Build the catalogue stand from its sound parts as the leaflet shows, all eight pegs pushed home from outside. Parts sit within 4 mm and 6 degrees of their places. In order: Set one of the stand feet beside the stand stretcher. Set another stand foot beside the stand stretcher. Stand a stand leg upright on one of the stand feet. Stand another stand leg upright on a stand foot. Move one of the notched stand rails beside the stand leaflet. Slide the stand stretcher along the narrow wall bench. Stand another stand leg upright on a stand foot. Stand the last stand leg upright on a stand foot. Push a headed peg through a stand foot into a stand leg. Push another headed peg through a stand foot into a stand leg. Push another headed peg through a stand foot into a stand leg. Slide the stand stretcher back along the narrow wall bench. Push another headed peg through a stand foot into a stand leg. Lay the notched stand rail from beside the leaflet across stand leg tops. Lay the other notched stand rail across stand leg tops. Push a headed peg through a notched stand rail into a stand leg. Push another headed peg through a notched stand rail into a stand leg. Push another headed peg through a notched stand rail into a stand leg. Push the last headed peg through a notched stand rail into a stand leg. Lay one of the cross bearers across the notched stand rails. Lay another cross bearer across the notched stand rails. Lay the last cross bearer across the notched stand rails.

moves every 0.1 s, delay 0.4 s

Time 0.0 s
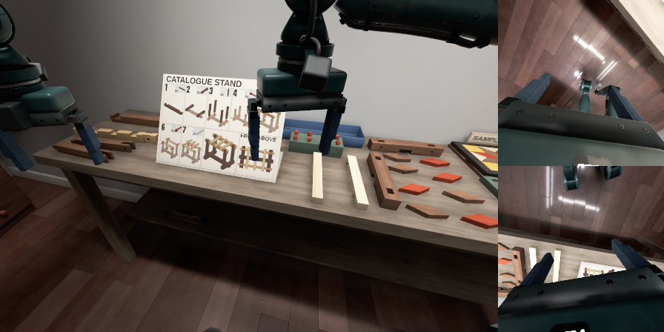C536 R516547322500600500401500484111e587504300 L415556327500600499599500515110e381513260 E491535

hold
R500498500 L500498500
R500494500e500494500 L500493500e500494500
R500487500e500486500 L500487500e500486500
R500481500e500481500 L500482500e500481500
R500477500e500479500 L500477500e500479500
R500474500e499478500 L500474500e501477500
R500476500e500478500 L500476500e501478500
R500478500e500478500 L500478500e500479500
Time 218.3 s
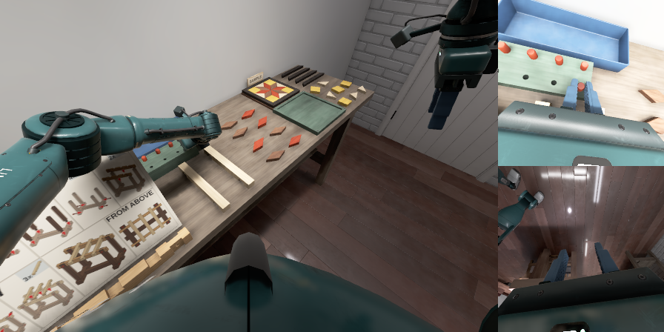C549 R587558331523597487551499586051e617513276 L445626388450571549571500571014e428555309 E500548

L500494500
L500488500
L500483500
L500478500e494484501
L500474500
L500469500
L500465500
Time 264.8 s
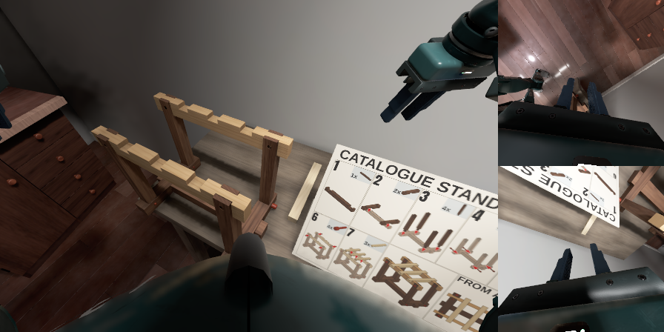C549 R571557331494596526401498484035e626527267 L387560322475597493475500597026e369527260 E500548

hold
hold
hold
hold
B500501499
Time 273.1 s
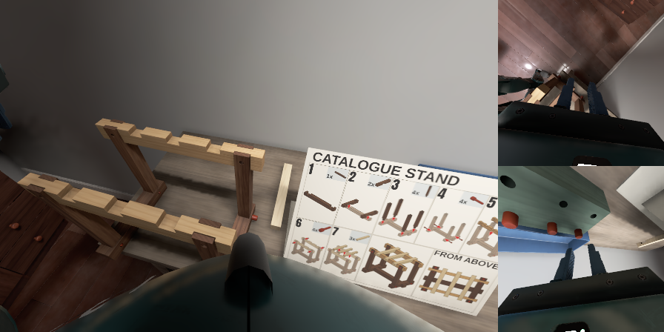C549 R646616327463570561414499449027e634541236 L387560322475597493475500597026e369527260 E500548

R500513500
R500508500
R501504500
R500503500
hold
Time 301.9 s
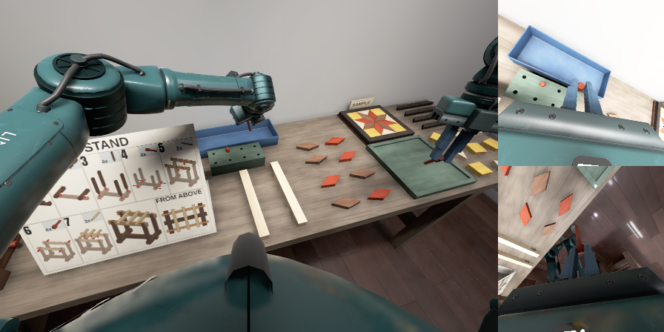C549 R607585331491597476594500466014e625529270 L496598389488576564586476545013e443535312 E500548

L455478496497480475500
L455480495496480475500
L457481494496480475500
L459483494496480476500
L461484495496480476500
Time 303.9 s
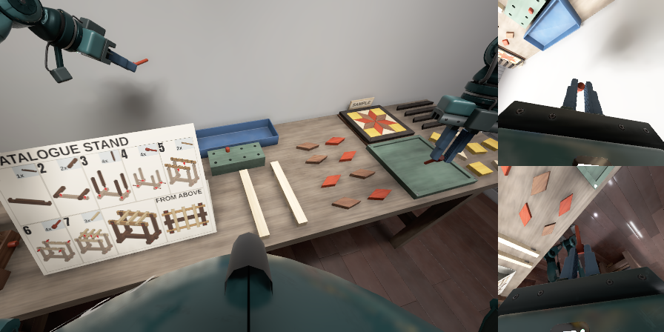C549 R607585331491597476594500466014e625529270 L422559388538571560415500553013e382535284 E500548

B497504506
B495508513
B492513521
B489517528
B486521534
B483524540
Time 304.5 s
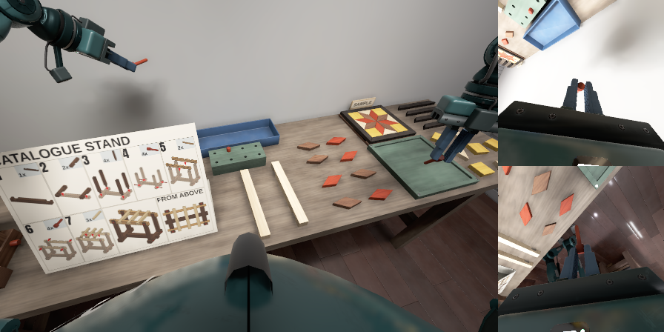C549 R607585331491597476594500466014e624529270 L422559388537571559415500553013e381535284 E500548

B481527545
B479529550
B477532554
B476534557
B475535559
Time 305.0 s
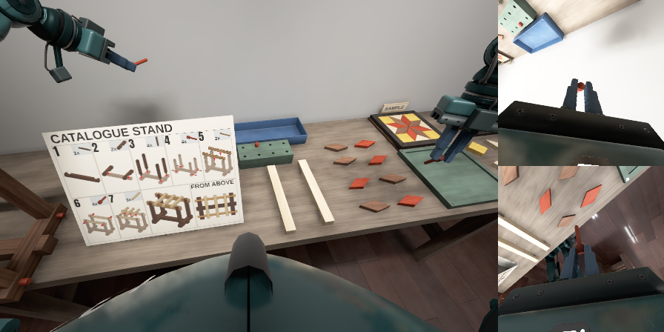C549 R607585331491597476594500466014e624529270 L422559388537571559415500553013e382535284 E500548

B474535561
B474535561
B474536560
B475535559
B476534558
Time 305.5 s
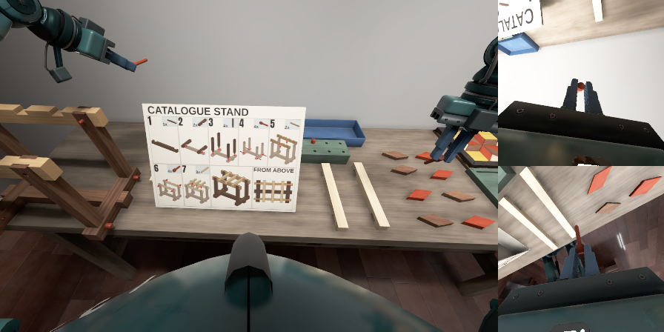C549 R607585331491597476594500466014e625529270 L422560388538571559415500553013e382535284 E500548

B477533556
B478531552
B480528547
B482525542
B485522537
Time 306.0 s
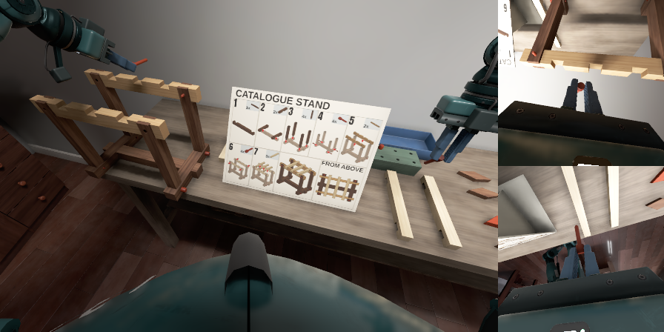C549 R607585331491597476594500466014e625529270 L422560388538571560415500553013e382535284 E500548

B487518531
B490515524
B493510517
B496506510
hold
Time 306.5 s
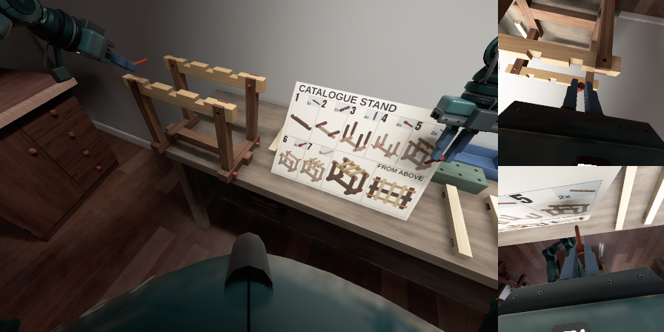C549 R607585331491597476594500466014e625529270 L422559388538571560415500553013e382535284 E500548

hold
L500502497500500499500
L498506493500501498500
L496513490
L497521491499501499500
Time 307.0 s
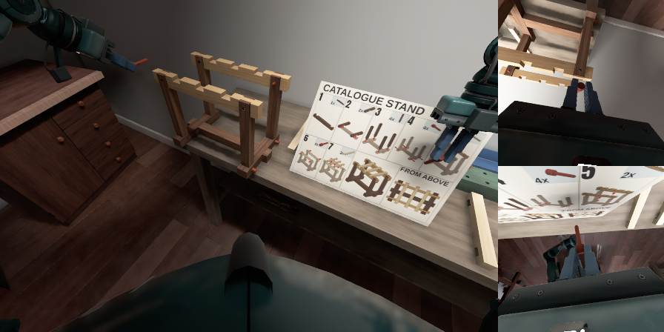C549 R607585331491597476594500466014e625529270 L422559388538571560415500553013e382535284 E500548

L500527499499501500500
L503530507500500501500
L506526514
L507519516501499501500
L505510512
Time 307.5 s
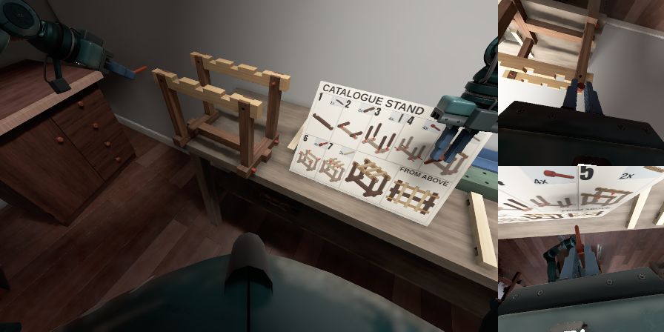C549 R607585331491597476594500466014e625529270 L421565385540570559416502554013e379538281 E500548

L503504506
L501501503
hold
hold
hold
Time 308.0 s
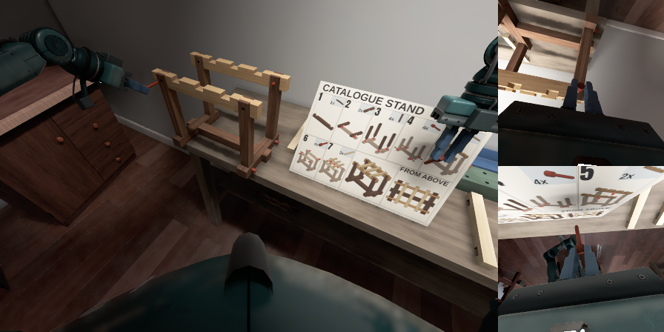C549 R607585331491597476594500466014e625529270 L423577391538571559416501554013e383543285 E500548

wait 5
L502499502500500500509
L503499504
L503500504
L502501503
L501501502
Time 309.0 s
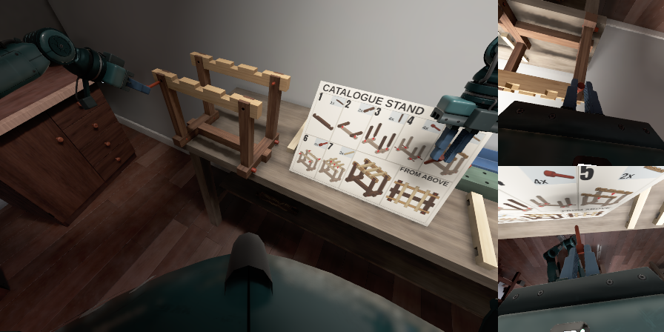C549 R607585331491597476594500466014e625529270 L424577391538571559416501554013e384543286 E500548

L501501502
L503499504499500501500
L505498507498500502500
hold
L502499502
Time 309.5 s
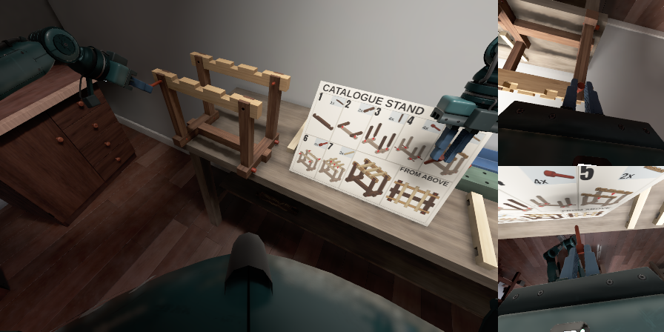C549 R607585331491597476594500466014e625529270 L425577393538571559416501554014e385543288 E500548

hold
hold
L503500505
L506500509501500499500
L508500511
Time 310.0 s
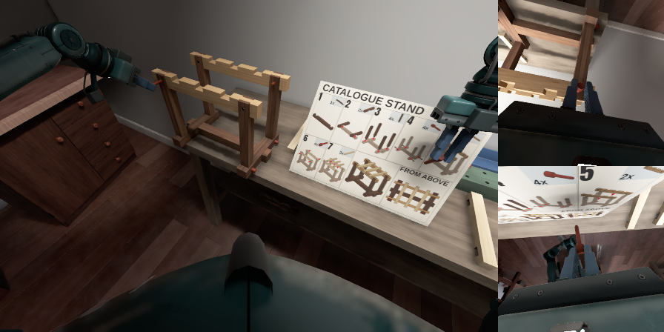C549 R607585331491597476594500466014e625529270 L426577395537573558416500554014e388542290 E500548

L507500511
L507500511
L507501510
L505500508
L504500506
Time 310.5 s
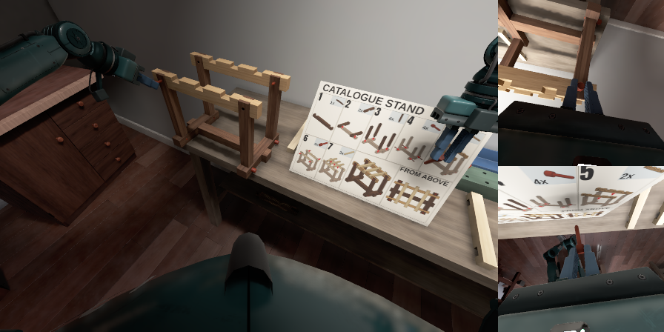C549 R607585331491597476594500466014e625529270 L428577398538572559416500554014e391542293 E500548

L501500501501500500500
L499501497502500499500e493499495
L498501497
hold
hold
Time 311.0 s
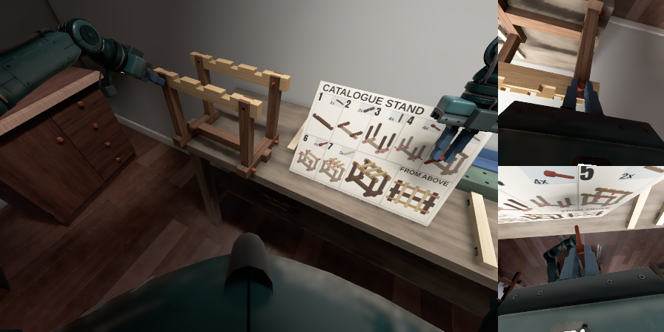C549 R607585331491597476594500466014e625529270 L431577403538572559416500554014e396542297 E500548

hold
hold
L500500500500500500512
hold
hold
hold
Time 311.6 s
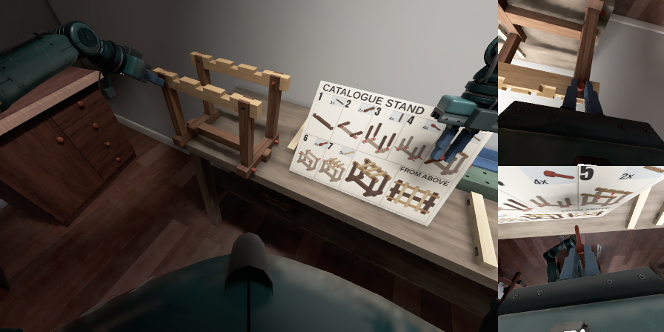C549 R607585331491597476594500466014e625529270 L431577402538570560416500554014e394542296 E500548

R499500500
R493500500501501499500 L499499498
R486500500503502499500 L497498495
R474499499506503498500 L494494491
R462498499508504498500 L491491486500500501500
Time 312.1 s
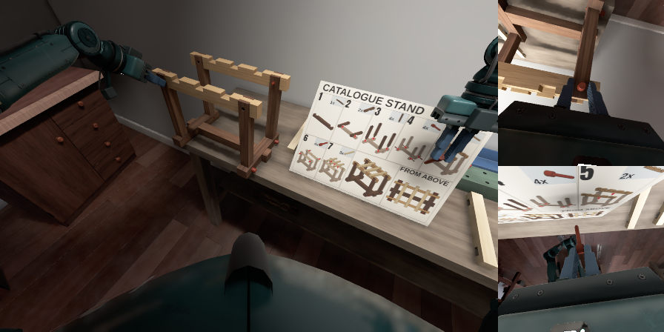C549 R607585331491597476594500466014e625529270 L431577402538570560416500554026e394542296 E500548

R452498500509505498500 L489488481500503503500
R447497502510506498500 L487486478500507506500
R445496503510506498500e493491511 L488486477501513511500
R444496504510507499500e489487516 L489488476502519516500
R445496504509507500500e486489520 L491492475503523519500
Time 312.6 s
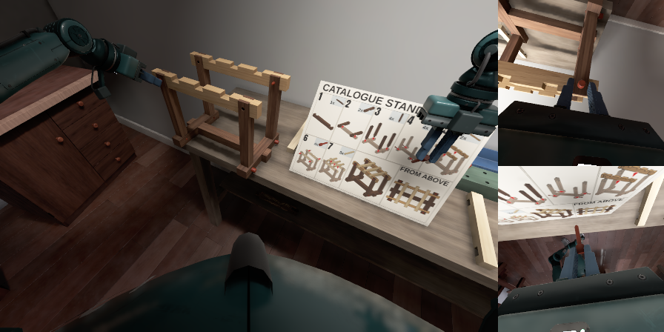C549 R596585330493599484592500462014e625529268 L429574398538570560416500554026e390541293 E500548

R446496504509507501500 L492494475503526520500
R446497504510508502500 L493497475503527521500
R446497503511509503500 L492497475503528520500
R447497501511508503500 L493497474503528519500
R446497501512508503500 L493497473504529519500e491493487
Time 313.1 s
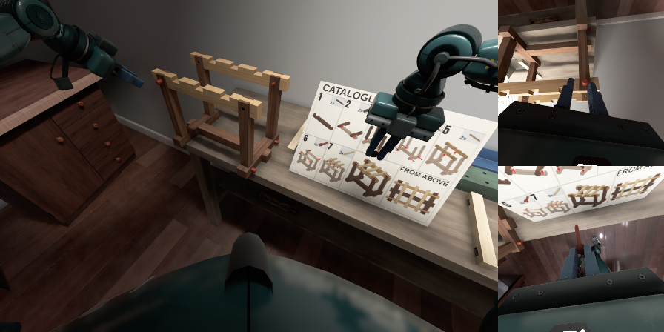C549 R567583332496600504587505451014e621525276 L423568386536577552436479574026e383537285 E500548

R445498501513508503500 L494497473505529518500
R445497502513508502500e461486528 L494497473505529518500
R445496504514507501500e454484528 L494496472505530518500
R447495506516506500500 L494495471504530518500
R447494511518505500500 L494495469504530518500
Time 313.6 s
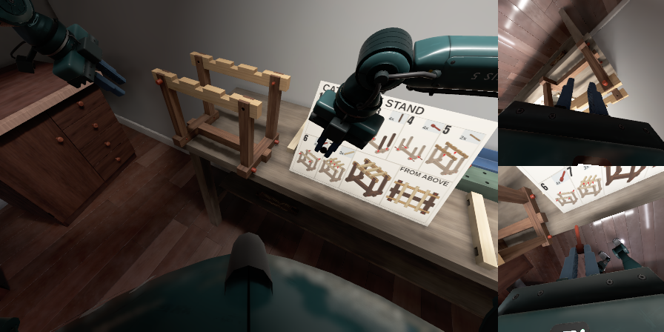C549 R537581333494597525578520441014e609520289 L419566372529586541493459591026e378534279 E500548

R448493516520504499500 L494495469504530517500
R452492524522504498500e438494514 L494496470503530517500
R457492529523504499500e441497508 L495496470501530518500
R468492528521503499500 L496496472500530518500
R480494524516502499500 L496497474499529518500
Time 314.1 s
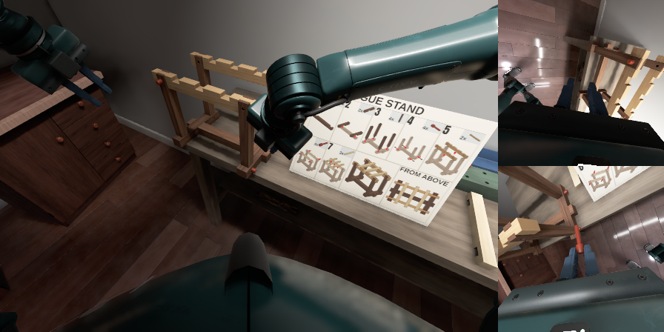C549 R507579336497585552571539441014e582514304 L415563356520591535556460573026e373533271 E500548

R491496517509501500500 L497498479498527516500
R499499509 L498499483497523513500
R501500504501500500500 L499499489498515509500
R501500502 L499499494499509505500
L499500497499505502500
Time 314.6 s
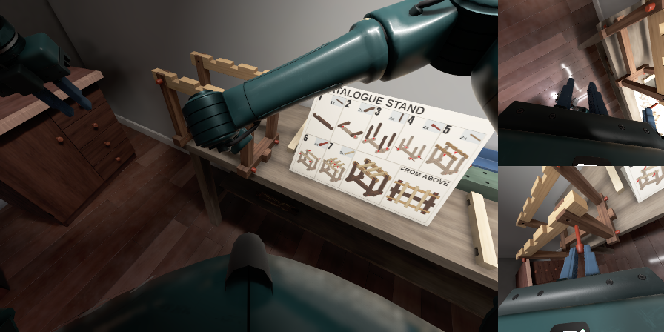C549 R486575349503561579568557454014e555513308 L413561340508595530595484527026e370532263 E500548

L500500499499503501500
hold
hold
hold
hold
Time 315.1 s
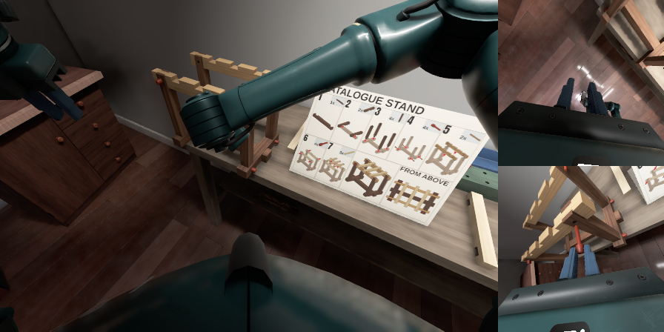C549 R486575352503558581568559456014e554514308 L412560334501597526600499500026e369532262 E500548

hold
R502500503500500500509
R503500505
R503500504
R502500503
R501500502
R501500503
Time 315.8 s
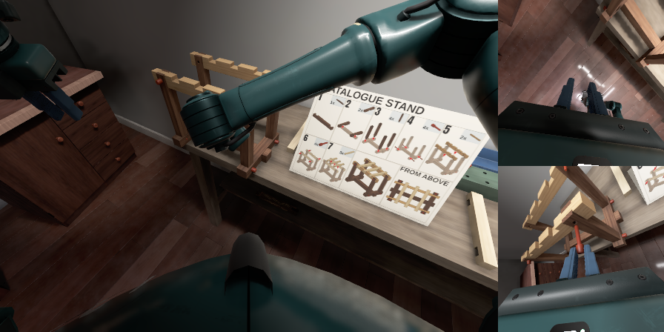C549 R486575352503558581568559456014e555514308 L412560334501597525600499499026e370532263 E500548

R503499505499500500500
R505499507498500501500
R503499505
hold
hold
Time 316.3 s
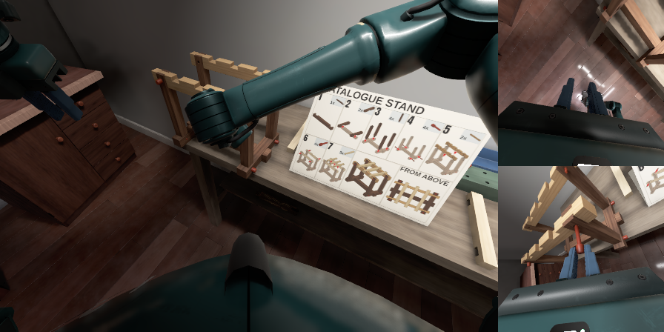C549 R487575354503558581568559456015e556514308 L412560334501597525600499499026e370532263 E500548

hold
hold
hold
hold
hold
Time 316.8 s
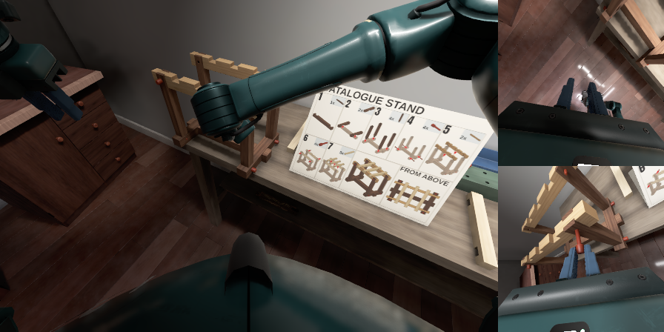C549 R488574356502560580567558455015e558514308 L412560334501597525600499499026e370532263 E500548

R503500504499499500500
R506500509
R508500511499500501500
R507501511
R507500511e505498499
R507500510
R505500508
R503501505
